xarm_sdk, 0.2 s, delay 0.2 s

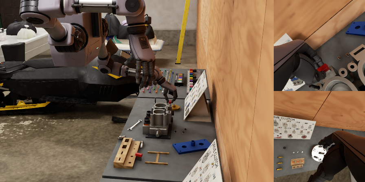R 377 -456 1452, -40 23 -89, 71 -54 -46, 96, tips 15 -12 123, 26 105 124, 5 106 125, -16 106 122, -40 102 103. L 439 482 985, 3 2 -100, -100 1 -3, 11, tips 15 -32 124, 21 -58 125, 5 -58 125, -12 -43 55, -28 -40 51. Base. Camera 549 -1482 1753, -16 93 -33, 99 16 -2
right.set_servo_cartesian([376.5, -456.1, 1451.8, -152.7, 2.8, 54.3])
right.set_gripper_position(850)
right.move_thumb(15.1, -12.1, 123.1)
right.move_index(25.9, 105.4, 124.4)
right.move_middle(5.0, 106.3, 125.3)
right.move_ring(-16.1, 106.2, 121.7)
right.move_little(-39.7, 102.0, 103.2)
left.set_servo_cartesian([439.2, 482.1, 985.2, -178.2, 1.0, -90.8])
left.set_gripper_position(96)
left.move_thumb(15.1, -31.8, 124.1)
left.move_index(21.4, -57.6, 125.4)
left.move_middle(5.0, -57.6, 125.0)
left.move_ring(-11.8, -42.7, 55.4)
left.move_little(-27.7, -40.2, 50.9)
base.move(0.0, 0.0, 0.0)

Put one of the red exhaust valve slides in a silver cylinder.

right.set_servo_cartesian([376.6, -456.0, 1451.6, -152.7, 2.8, 54.3])
right.move_thumb(15.0, -12.0, 123.1)
left.set_servo_cartesian([439.0, 481.9, 966.8, -178.1, 1.0, -90.8])
left.set_gripper_position(0)
left.move_thumb(15.1, -31.6, 123.2)
left.move_index(21.4, -58.7, 125.5)
left.move_middle(5.0, -58.6, 125.1)
left.move_ring(-11.7, -42.8, 55.3)
left.move_little(-27.5, -40.2, 50.9)
